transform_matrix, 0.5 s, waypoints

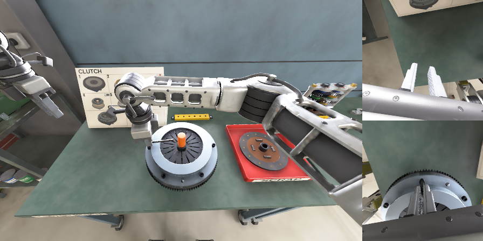R 371 114 139, 0 0 -100, 99 16 0, 5. L 420 418 233, 0 0 -100, -34 -94 1, 24. Base. Head 0 45. Camera 121 0 495, 71 0 -71, 0 -100 0
right matrix: -0.159 0.987 0.004 0.371 0.987 0.159 0.004 0.114 0.003 0.004 -1.000 0.139; gripper: 0.005
left matrix: 0.939 -0.344 -0.005 0.420 -0.344 -0.939 -0.005 0.418 -0.003 0.006 -1.000 0.233; gripper: 0.024
base: 0.000 0.000 0.000
head: 0.001 0.786

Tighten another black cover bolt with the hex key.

right matrix: 0.844 0.536 0.002 0.365 0.536 -0.844 0.001 0.118 0.003 0.000 -1.000 0.139; gripper: 0.000
left matrix: 0.939 -0.344 -0.005 0.419 -0.344 -0.939 -0.005 0.419 -0.003 0.006 -1.000 0.233
base: 0.000 0.000 0.001
